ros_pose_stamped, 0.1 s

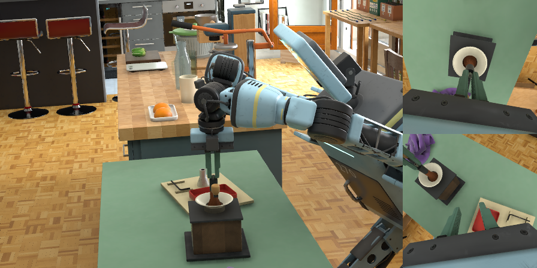R 541 -146 1034, 42 25 -87, 52 -86 1, 40. L 615 61 997, 0 -1 -100, -92 38 -1, 9. Base. Camera 1257 1610 1626, -35 -89 -30, -92 38 -4
right_pose: {position: {x: 0.5409, y: -0.1462, z: 1.0341}, orientation: {x: -0.932, y: -0.260, z: -0.244, w: 0.065}}
right_gripper: {position: 0.0404}
left_pose: {position: {x: 0.6153, y: 0.0611, z: 0.9969}, orientation: {x: 0.557, y: -0.831, z: 0.004, w: 0.001}}
left_gripper: {position: 0.0088}
base: {forward: 0.0000, left: 0.0000, turn_left: 0.000}

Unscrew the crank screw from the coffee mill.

right_pose: {position: {x: 0.5408, y: -0.1461, z: 1.0344}, orientation: {x: -0.932, y: -0.260, z: -0.245, w: 0.065}}
left_pose: {position: {x: 0.6150, y: 0.0611, z: 0.9969}, orientation: {x: 0.599, y: -0.800, z: 0.004, w: 0.001}}
left_gripper: {position: 0.0358}
base: {forward: 0.0001, left: 0.0001, turn_left: 0.000}
